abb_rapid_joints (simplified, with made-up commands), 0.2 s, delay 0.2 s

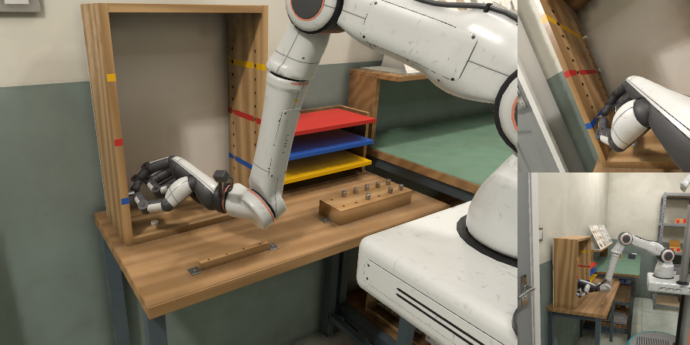R joints -16 64 103 7 -94 90, 705 345 104, 34 88 -32, 88 -18 44, 0, tips 24 54 154, 26 79 157, 9 64 90, -14 60 80, -31 59 73. Torso joints 515. Base. Camera -182 561 480, 80 -49 -35, -52 -85 0
MoveAbsJ [-16.4,63.9,103.0,7.1,-93.6,89.5], v10, fine, tool0;
g_MoveTo 0.0;
Set_thumb [24.0,53.8,154.2];
Set_index [25.9,79.3,156.8];
Set_middle [8.9,63.5,89.5];
Set_ring [-14.5,60.4,79.9];
Set_little [-30.9,59.0,72.6];
Set_torso [515.0];
Set_base [0.0,0.0,0.0];

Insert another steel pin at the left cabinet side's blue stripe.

MoveAbsJ [-17.5,64.2,102.6,7.9,-93.4,89.2], v30, fine, tool0;
Set_thumb [27.9,77.9,140.6];
Set_index [30.9,55.3,141.8];
Set_middle [8.9,63.3,89.8];
Set_ring [-15.0,61.0,79.4];
Set_little [-30.3,58.9,72.5];
Set_base [0.0,0.1,0.0];
